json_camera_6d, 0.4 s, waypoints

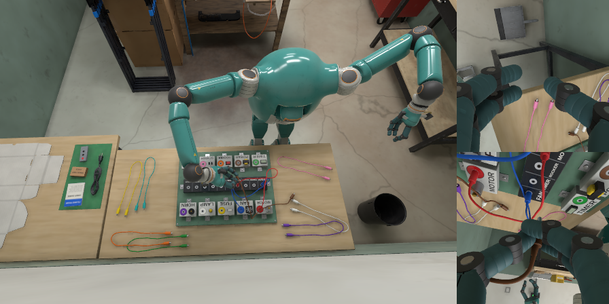R 28 119 959, 67 19 72, -31 -81 50, 0, tips 0 -6 143, 12 -2 143, -12 14 148. L 755 -74 983, 1 66 75, -13 74 -66, 21, tips 0 19 146, 12 -18 147, -12 -18 147. Base. Camera 1951, -1 -38 -93
{"right": {"position": [0.028, 0.119, 0.959], "rotation": [-0.671, 0.560, 0.485, -0.311, -0.807, 0.501], "gripper": 0.000, "thumb": [0.000, -0.006, 0.143], "index": [0.012, -0.002, 0.143], "middle": [-0.012, 0.014, 0.148]}, "left": {"position": [0.755, -0.074, 0.983], "rotation": [0.992, 0.090, -0.090, -0.127, 0.743, -0.657], "gripper": 0.021, "thumb": [0.000, 0.019, 0.146], "index": [0.012, -0.018, 0.147], "middle": [-0.012, -0.018, 0.147]}, "base": [0.000, 0.000, 0.000]}

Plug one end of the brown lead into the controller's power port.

{"right": {"position": [-0.004, 0.150, 1.036], "rotation": [-0.621, 0.741, 0.255, -0.582, -0.655, 0.483], "gripper": 0.000, "thumb": [0.000, 0.011, 0.134], "index": [0.012, -0.012, 0.138], "middle": [-0.012, -0.007, 0.138]}, "left": {"position": [0.755, -0.073, 0.983], "rotation": [0.992, 0.091, -0.089, -0.127, 0.744, -0.657], "gripper": 0.021, "thumb": [0.000, 0.019, 0.146], "index": [0.012, -0.019, 0.147], "middle": [-0.012, -0.018, 0.147]}, "base": [0.000, 0.000, 0.000]}
